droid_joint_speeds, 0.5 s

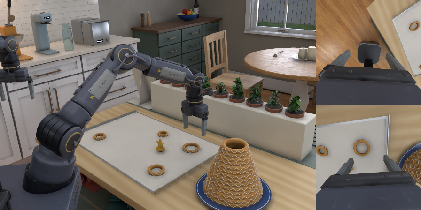R joints 33 45 -50 60 27 68 -20, 343 -686 115, 0 0 -100, -80 -60 0, 92. L joints -34 28 -6 88 -15 74 34, 443 49 275, 0 0 -100, 0 -100 0, 110. Torso joints 504. Base. Camera -877 -462 728, 93 -5 -37, -8 -100 -4

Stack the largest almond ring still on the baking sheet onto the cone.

[0.04, 0.22, 0.09, -0.06, 0.08, -0.15, 0.12, 0.16, 0.00, 0.00, 0.00, 0.00, 0.00, 0.00, 0.00, 0.00, 0.000, 0.000, 0.000, 0.000]
